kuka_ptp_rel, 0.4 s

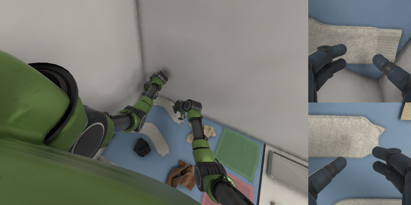R joints -29 17 70 27 -55 135, 535 80 878, 1 0 -100, -42 -91 0, 36, tips 0 -27 145, 12 26 147, -12 26 147. L joints 5 23 60 -38 -95 -73, 573 330 878, 0 0 -100, -37 93 0, 36, tips 0 27 146, 12 -26 146, -12 -26 147. Torso joints 767. Base. Head 29 60. Camera 94 34 1757, 44 24 -87, 48 -88 0

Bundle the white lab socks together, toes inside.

R: PTP_REL {A1 0.11, A2 1.15, A3 -4.86, A4 1.32, A5 3.23, A6 -2.24}
R: GRIP(36.4)
L: PTP_REL {A1 0.52, A2 0.41, A3 -3.77, A4 -0.33, A5 4.12, A6 0.06}
L: GRIP(36.2)
